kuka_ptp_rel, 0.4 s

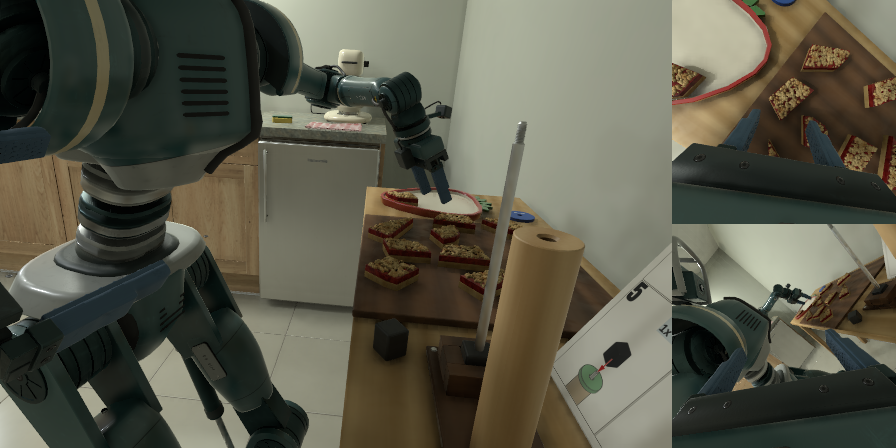R joints -32 24 60 129 -35 103 -22, 181 -291 221, 17 98 0, 79 -14 -60, 110. L joints 20 80 -27 136 -128 88 85, 378 361 89, 40 23 -89, 56 -82 4, 65. Torso joints 405. Base. Camera 397 -499 314, -23 91 -34, 96 26 5

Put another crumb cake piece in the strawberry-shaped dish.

R: PTP_REL {A1 -0.02, A2 -0.07, A3 0.01, A4 0.06, A5 -0.02, A6 0.02, A7 -0.01}
L: PTP_REL {A1 18.69, A2 -19.01, A3 -17.44, A4 -5.90, A5 -6.59, A6 17.98, A7 10.92}
